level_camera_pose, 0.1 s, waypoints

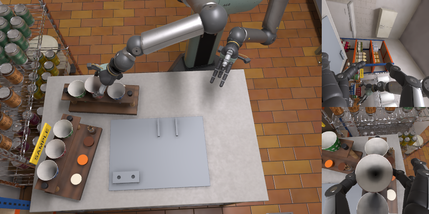R -279 1034 537, -62 78 -4, -7 0 100, 68, tips 0 -46 145, 23 86 140, 0 39 147, -23 87 141. L 264 974 579, -42 -21 -88, 9 -98 19, 48, tips 0 34 145, 23 -102 129, 0 -32 147, -23 -101 131. Base. Camera 1255, 0 92 39, 100 -1 0
R430759384438578496493500600068t500500500i500500500m500500500r500500500 L566744395458479412509402519048t500500500i500500500m500500500r500500500 B500500500

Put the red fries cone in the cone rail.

R431759384438578496494499600054t500504500m500493500r500501500 L566744395458479411509402519049t500501501i500501501r500498498
